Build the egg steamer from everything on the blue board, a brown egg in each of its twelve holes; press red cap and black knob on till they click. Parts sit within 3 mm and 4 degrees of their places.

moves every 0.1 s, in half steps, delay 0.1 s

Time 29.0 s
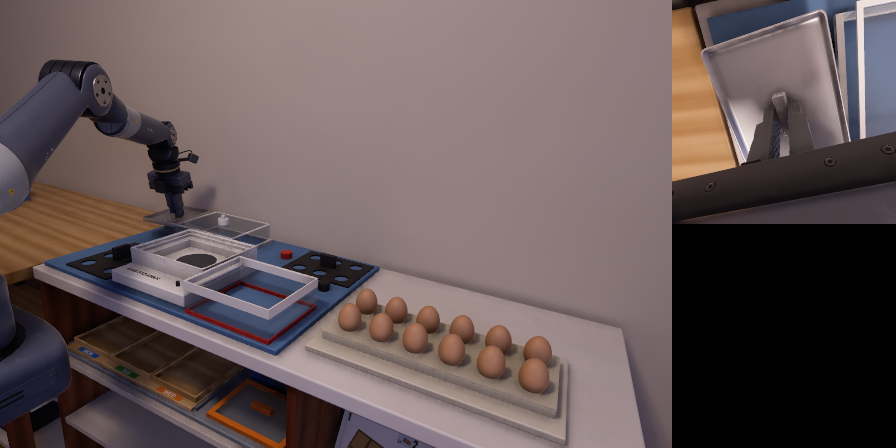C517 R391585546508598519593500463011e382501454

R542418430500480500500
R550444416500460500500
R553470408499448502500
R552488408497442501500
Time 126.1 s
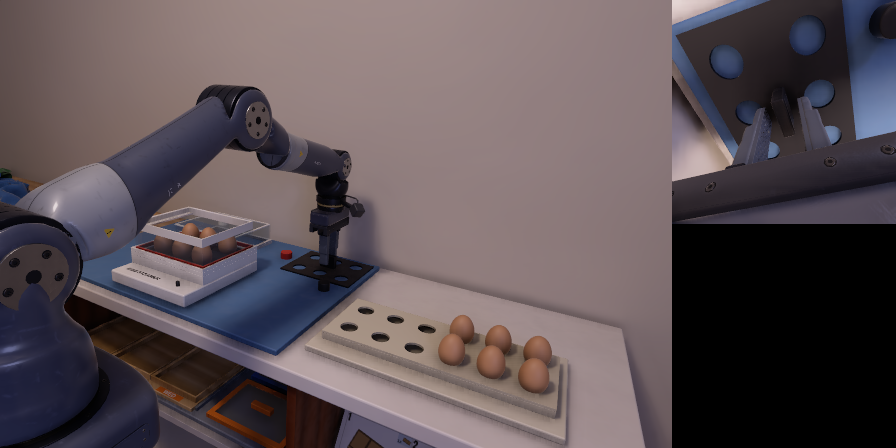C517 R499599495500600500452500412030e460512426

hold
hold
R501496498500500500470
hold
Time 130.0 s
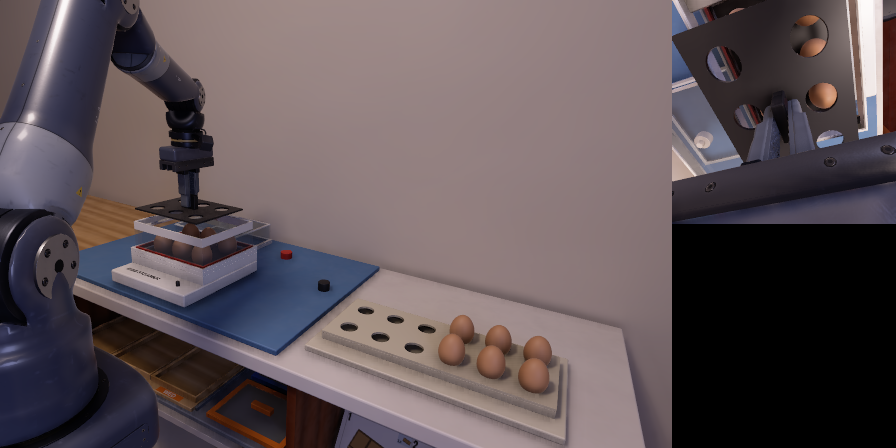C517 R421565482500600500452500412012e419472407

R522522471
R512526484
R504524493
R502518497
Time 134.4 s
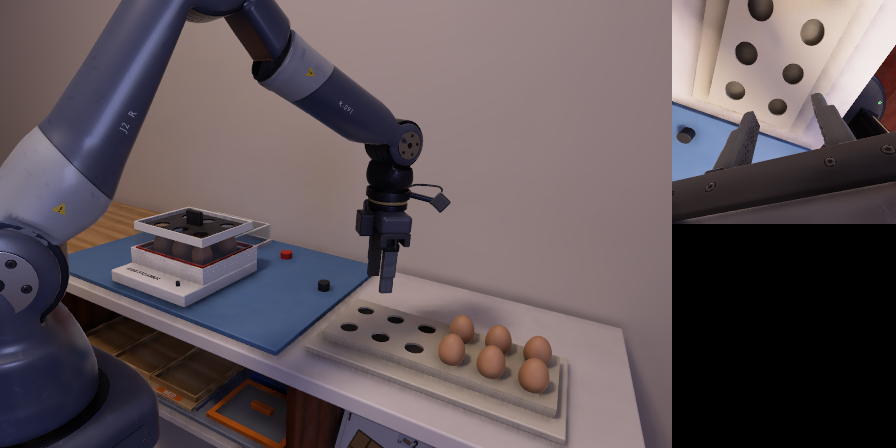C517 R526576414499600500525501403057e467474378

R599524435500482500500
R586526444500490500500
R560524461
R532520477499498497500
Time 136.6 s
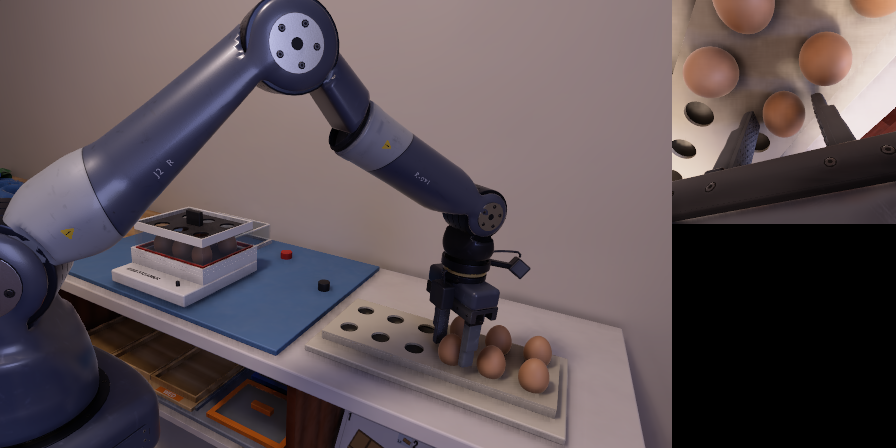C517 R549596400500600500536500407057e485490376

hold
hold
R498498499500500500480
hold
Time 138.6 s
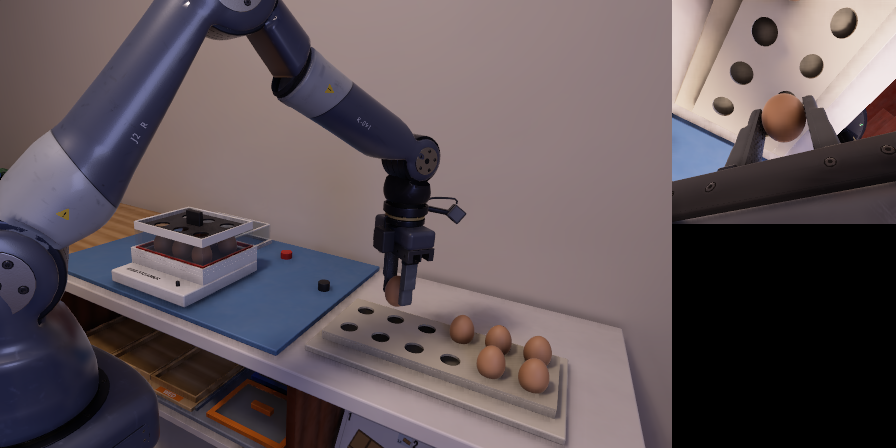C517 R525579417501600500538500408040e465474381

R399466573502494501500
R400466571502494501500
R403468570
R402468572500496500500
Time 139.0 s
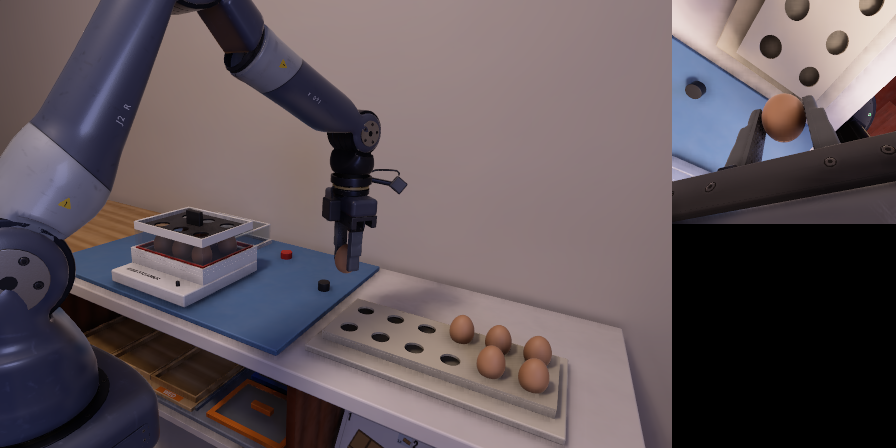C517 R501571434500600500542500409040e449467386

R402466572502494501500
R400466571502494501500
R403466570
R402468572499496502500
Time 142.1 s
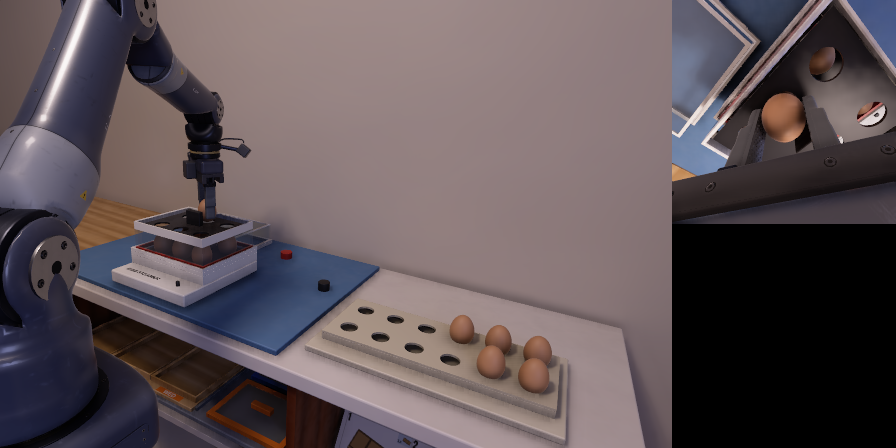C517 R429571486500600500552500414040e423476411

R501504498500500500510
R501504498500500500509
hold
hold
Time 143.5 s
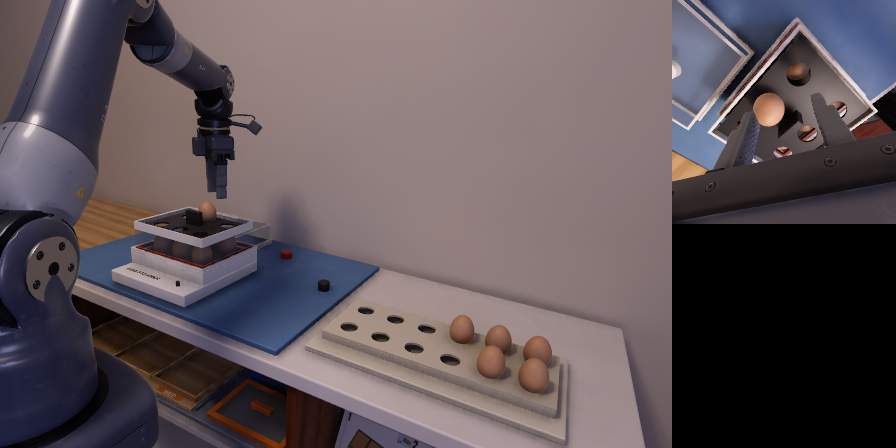C517 R442556479500600501552501414056e428469400

R609514437500504500500
R612518436500506500500
R609518437498506499500
R608518439499504497500
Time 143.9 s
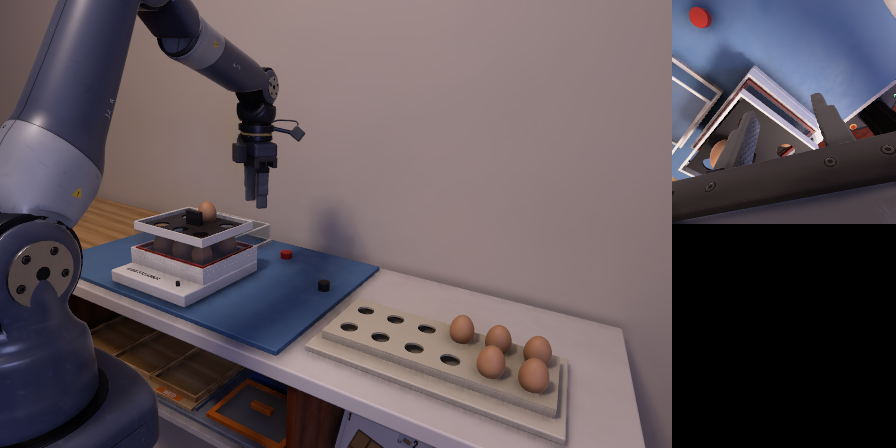C517 R463558468499600500549501413056e435467396

R610520435499504497500
R612520436500506500500
R609520437500506500500
R609518437
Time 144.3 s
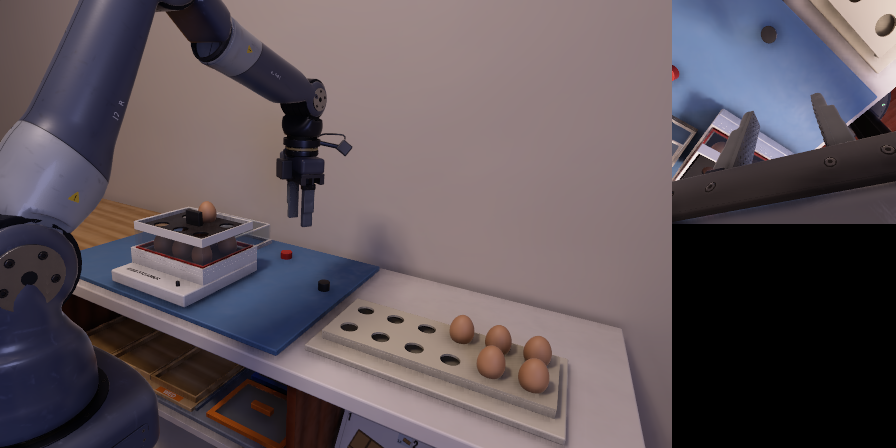C517 R489563453499600500545501411056e447469391

R608518439498504499500
R608518439498506499500
R608520439501506498500
R610520435501506498500
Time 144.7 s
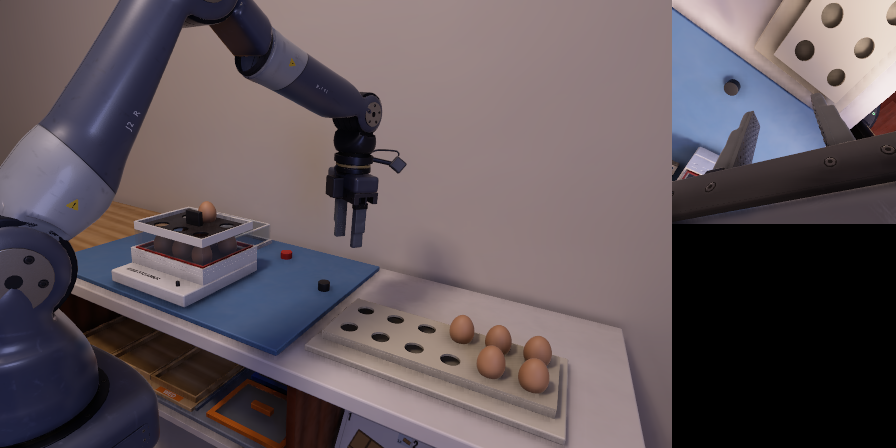C517 R513567440499600500542500409056e459474389

R609520437
R609520437498504499500
R608524439498506499500
R604528438
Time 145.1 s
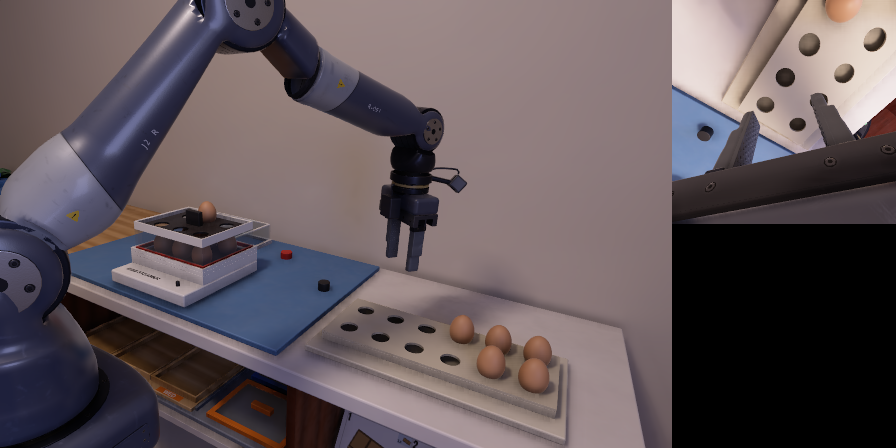C517 R537572427499600500539500408056e474483386

R593536446501504498500
R578540455
R548538470
R522530487
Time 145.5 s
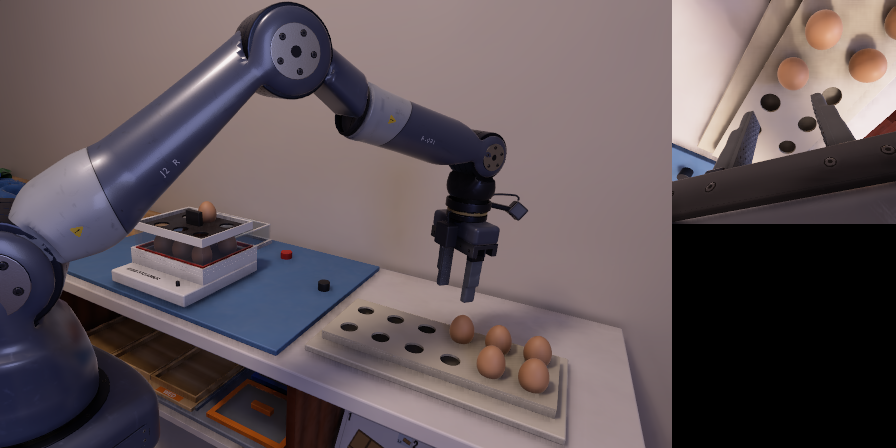C517 R555579417499600500537501407056e484492383

R505514496
hold
hold
hold
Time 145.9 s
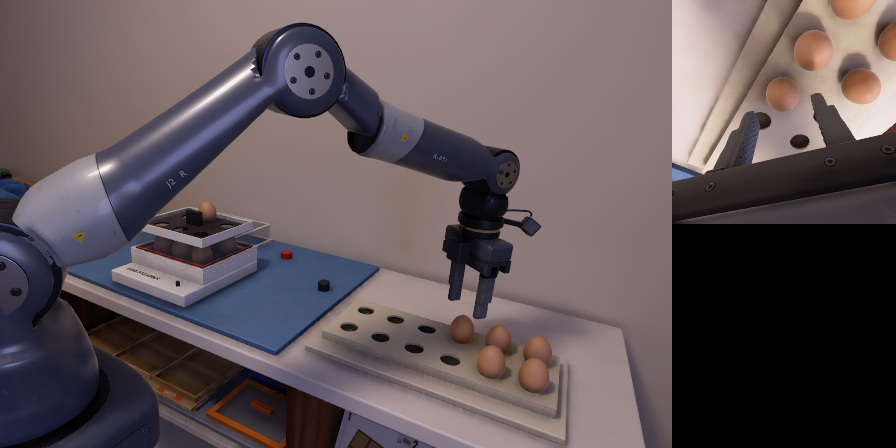C517 R558583415499600500537501407056e486495383

R497498501
hold
R497498501
R495498501
R495498501
hold
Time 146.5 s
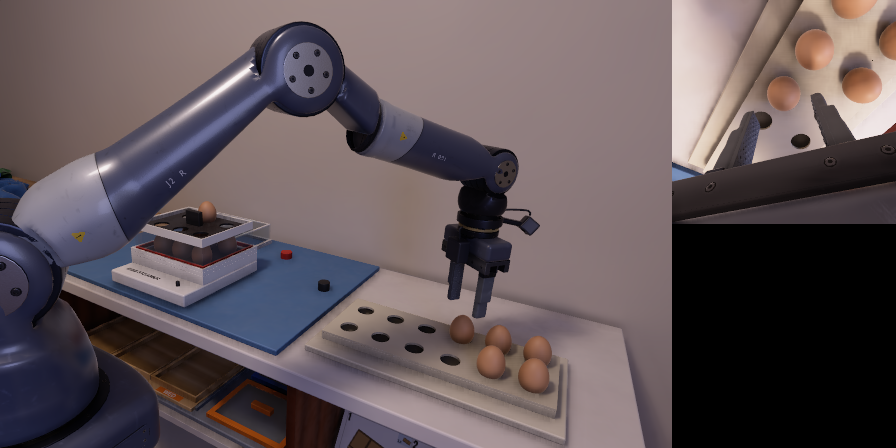C517 R557583416500600500537500407056e486495383

hold
R499516497
R501534498
R501550498
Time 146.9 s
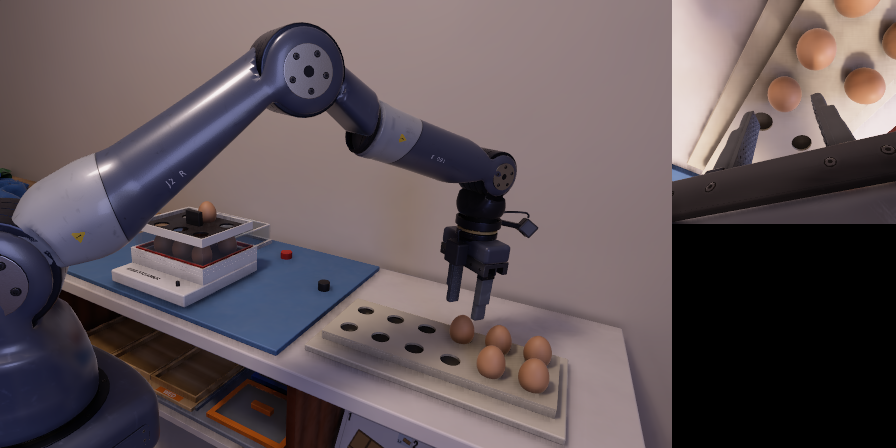C517 R557587416499600500537500407056e487496383

R498554499498500499500
R497546498
R498528499
R498512499
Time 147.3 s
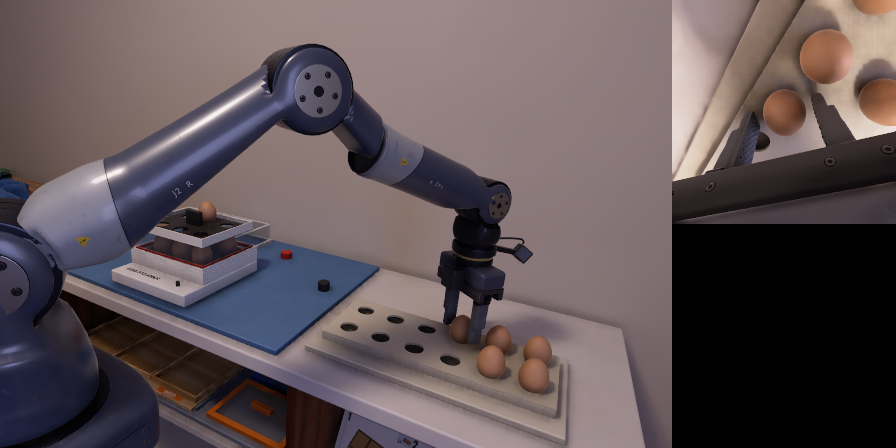C517 R557596416500600499537500407056e489500385

hold
R498498499
R498498499500500500480
hold
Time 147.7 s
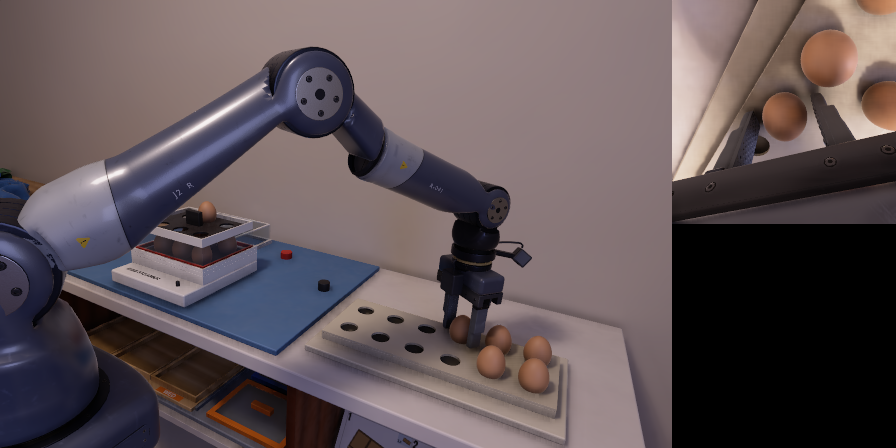C517 R557597416500600499537500407052e489501385

hold
hold
hold
hold
R498498499500500500494
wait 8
R498486499
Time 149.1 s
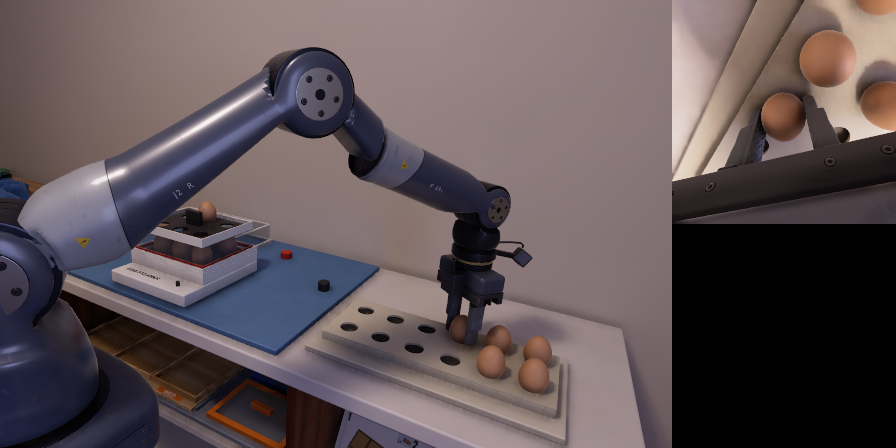C517 R557597416500600499537499407040e489501385

R496472500
R480454507
R459444515
R425446528
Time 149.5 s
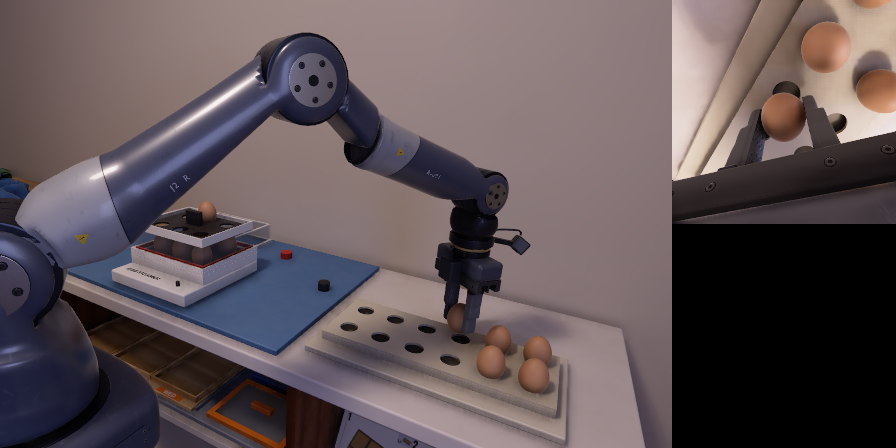C517 R555590417500600499537499407040e487497384

R401456537500498500500
R388462543500496500500
R387466542502496501500
R387470542501496503500
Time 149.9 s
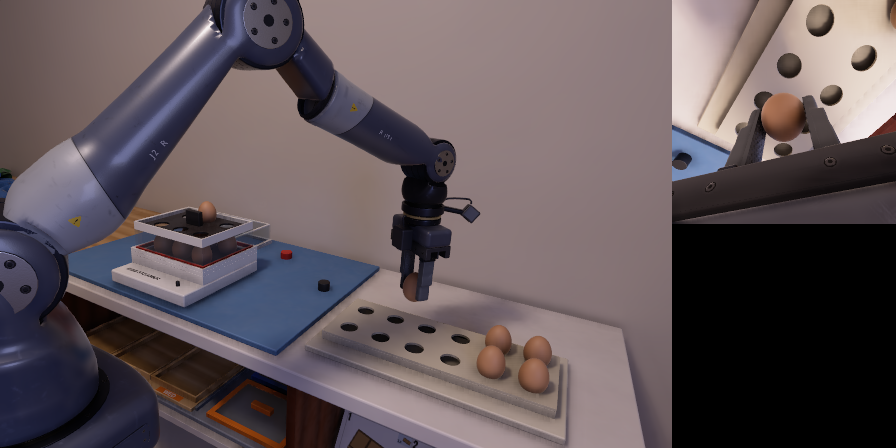C517 R534581425501600499538499408040e474483386

R387470542499496502500
R386470544500494500500
R387470545502494501500
R388472543501496503500
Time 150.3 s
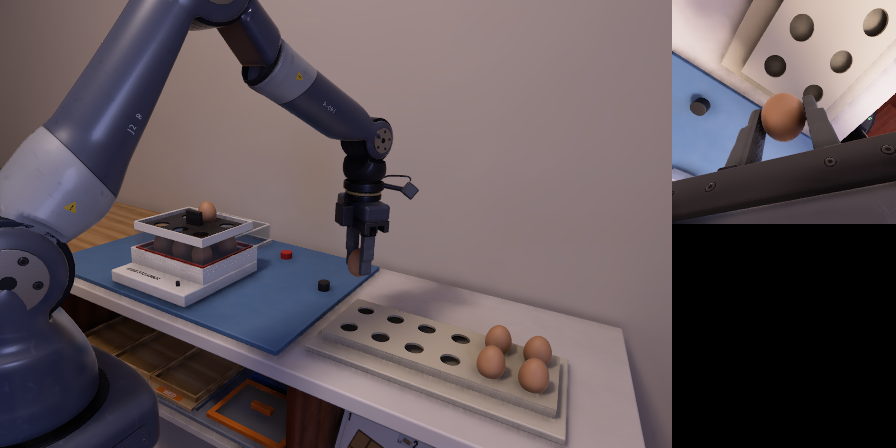C517 R509575434501600500542499409040e458472387

R386472544499496502500
R387470542500494500500
R388470543
R388472543502496501500
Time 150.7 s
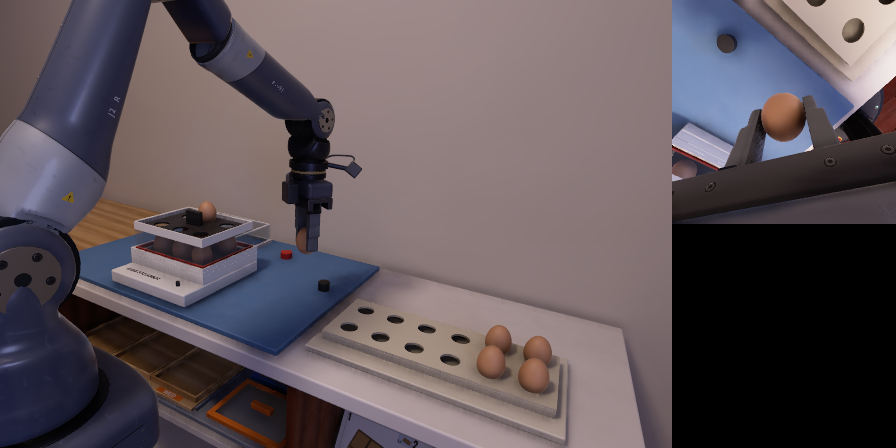C517 R482568445501600499545499411040e441465387

R388472543501494503500
R388472543501494503500
R388472543
R388472543500496500500
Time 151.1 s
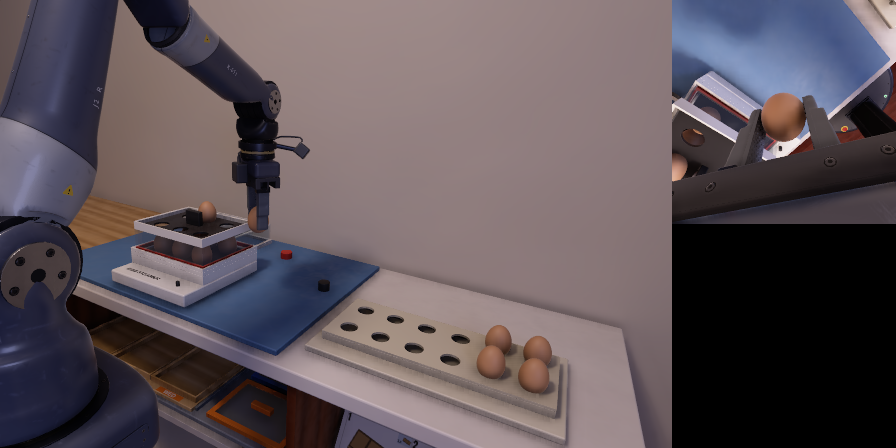C517 R460564453500600500548500412040e433463387

R387472545500494500500
R387474545
R388480543501496503500
R398492539
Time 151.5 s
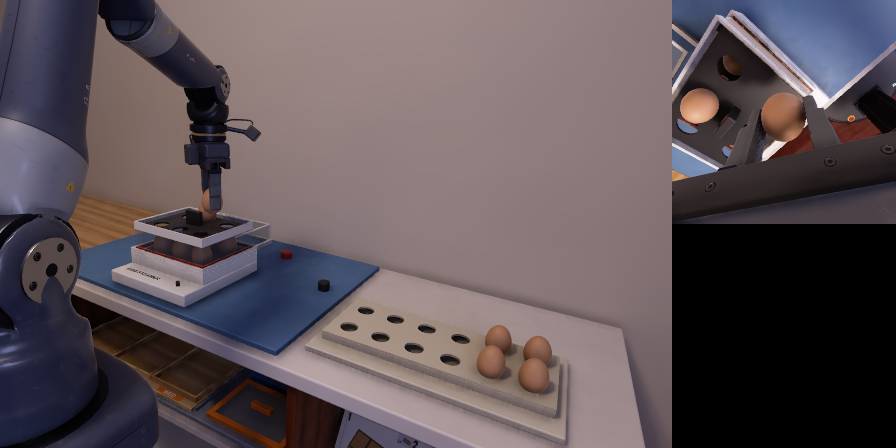C517 R433558464500600499551499414040e422462389

R415504533
R443516522
R473520510
R492514502
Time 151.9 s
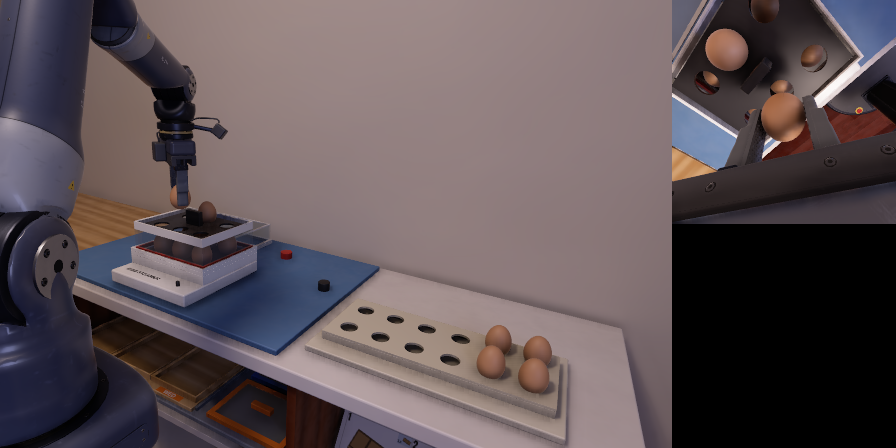C517 R420560469500600499552499414040e418464393

hold
hold
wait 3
R504498498
hold
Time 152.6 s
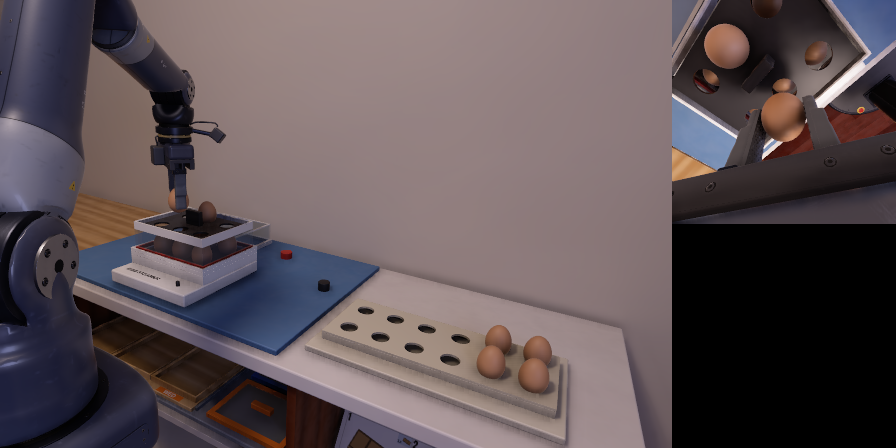C517 R420561469500600499552500414040e418465394

R504498498
hold
hold
R499508497501498498500
R499520497
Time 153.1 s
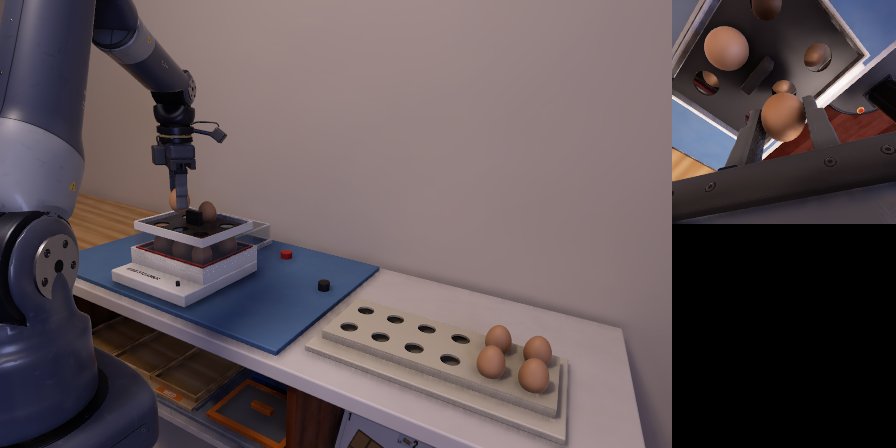C517 R420561469500600500552500414040e418465394

R502532497
R501538498
R501536498
R501528498
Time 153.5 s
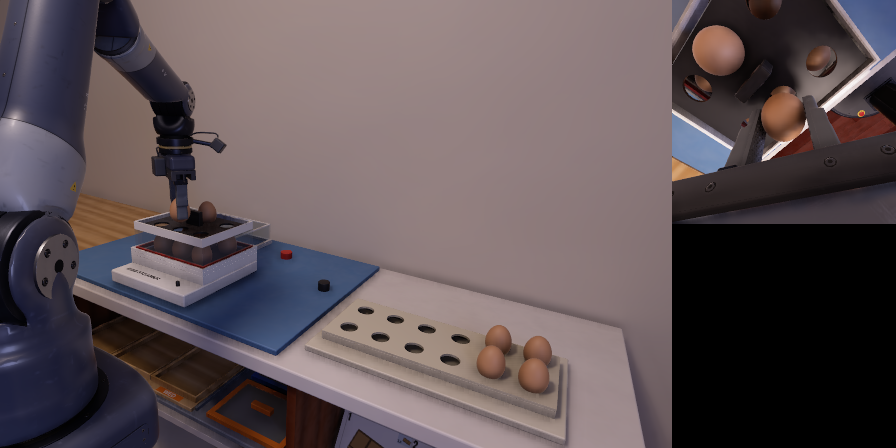C517 R420569469500600500552499415040e418467398

R501520498
R502514497
hold
R502506497500500500510
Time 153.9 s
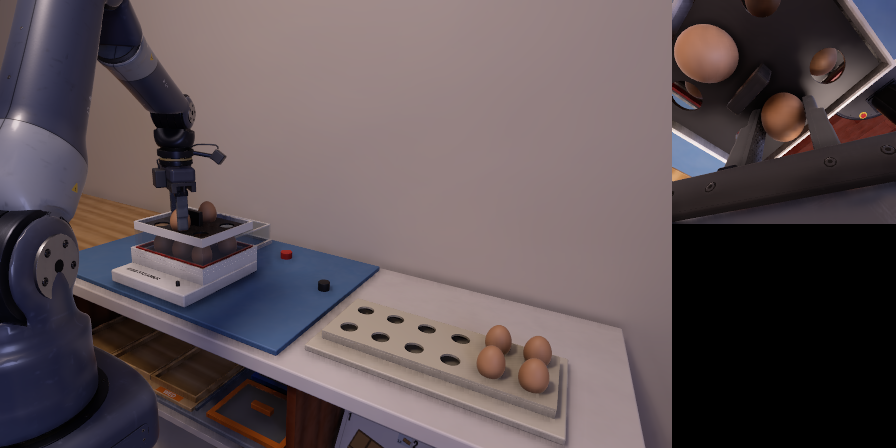C517 R420572469500600500552500415040e418467399

R501506498500500500509
R501504498
hold
hold
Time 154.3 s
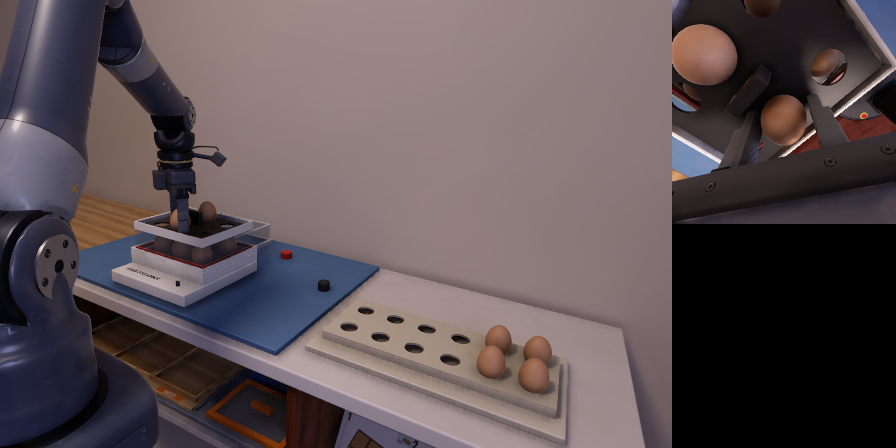C517 R420573469500600500552500415049e418467399

hold
R501484498
R501468498
R505440496
R512422491500500500507
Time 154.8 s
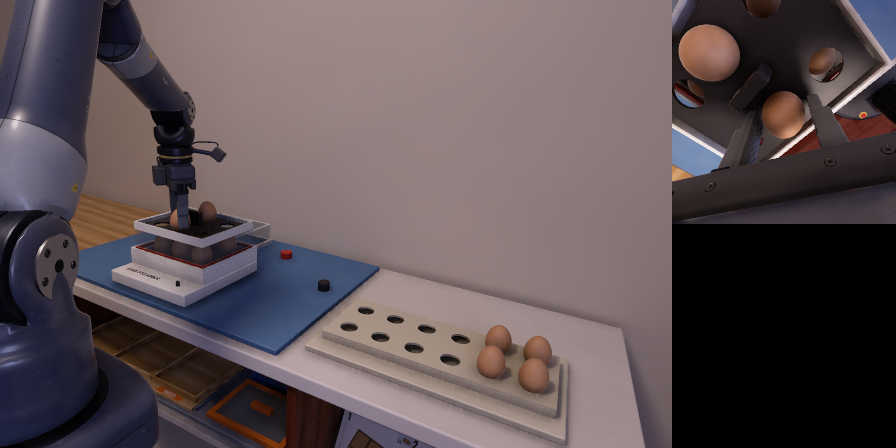C517 R420570469500600500552500415049e418467398

R549430473
R586454453
R607480440500502500500
R611500438500504500500
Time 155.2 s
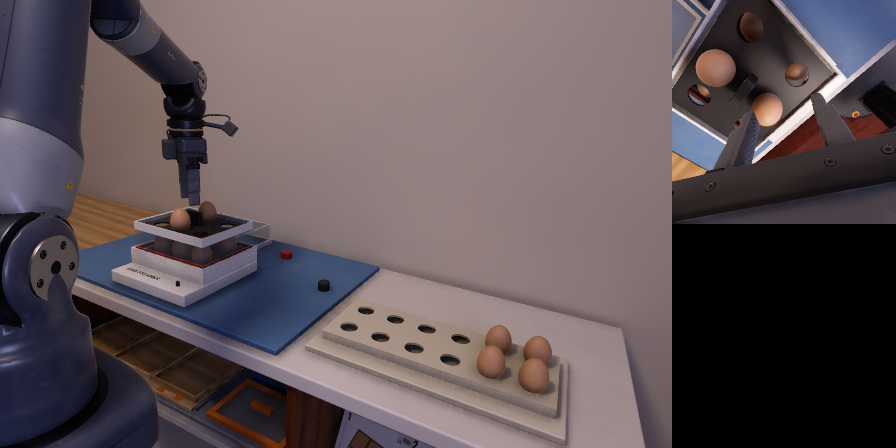C517 R432556462500600500552500415056e423461386

R614510437500504500500
R611516438500504500500
R611518438498504499500
R611518438498506499500
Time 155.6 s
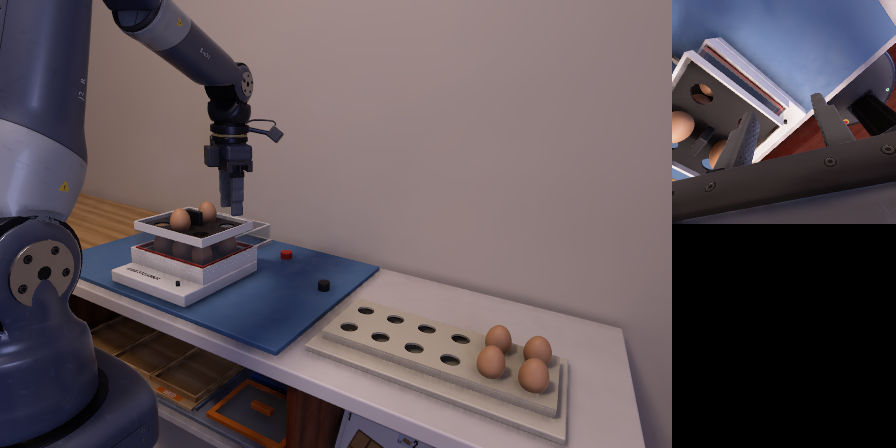C517 R454558450500600501550501413056e428460381

R614518437
R613518439501504498500
R613520439501506498500
R610518440498506499500
